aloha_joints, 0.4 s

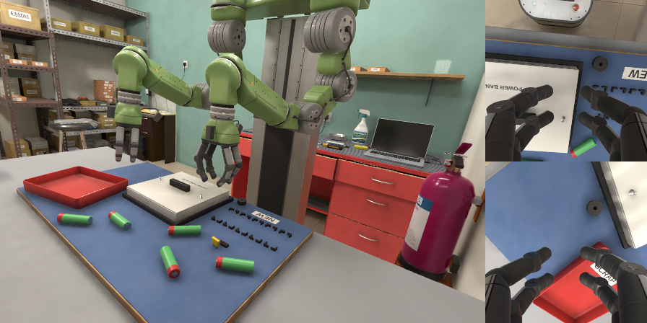R joints -3 -18 74 56 127 135 70, 510 -190 99, 9 -5 -99, 47 88 0, 34, tips 19 -25 146, 18 25 147, -18 25 147, -18 -25 147. L joints -17 -28 68 75 59 -148 -9, 427 94 89, 5 0 -100, -6 100 0, 33, tips 19 25 147, 18 -24 147, -18 -23 146, -18 24 146. Torso joints 709. Base. Camera 878 488 314, -78 -55 -28, -59 80 9
[-0.302, -0.485, 1.190, 1.309, 1.038, -2.589, -0.158, 0.26, 0.019, 0.025, 0.147, 0.018, -0.024, 0.147, -0.018, -0.023, 0.146, -0.018, 0.024, 0.146, -0.051, -0.313, 1.290, 0.969, 2.209, 2.351, 1.214, 0.27, 0.019, -0.025, 0.146, 0.018, 0.025, 0.147, -0.018, 0.025, 0.147, -0.018, -0.025, 0.147, 0.709, 0.000, 0.000, 0.000]

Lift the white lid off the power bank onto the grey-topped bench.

[-0.353, -0.345, 1.146, 1.204, 1.065, -2.599, -0.716, 0.26, 0.019, 0.024, 0.147, 0.018, -0.024, 0.147, -0.018, -0.023, 0.146, -0.018, 0.024, 0.146, -0.038, -0.322, 1.286, 0.989, 2.235, 2.340, 1.026, 0.27, 0.019, -0.026, 0.146, 0.018, 0.025, 0.147, -0.018, 0.025, 0.146, -0.018, -0.025, 0.146, 0.709, 0.000, 0.000, 0.000]
